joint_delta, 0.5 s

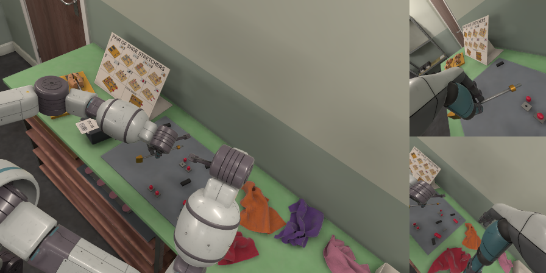R joints 30 67 47 108 75 -111 1, 465 -672 458, 0 0 -100, 100 0 0, 119, tips 21 -14 152, 30 130 154, 6 130 155. L joints 103 -15 -93 69 -123 114 -39, 663 -303 139, 4 -3 -100, -51 -86 0, 2, tips 21 -46 153, 34 -67 155, 8 -69 154. Torso joints 484. Base. Camera -140 -788 1303, 64 22 -74, 46 -88 13

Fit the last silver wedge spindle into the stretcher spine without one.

R500501499503501500503500 L500503501503501501500498t503479492i498511496m499509496 B504515500
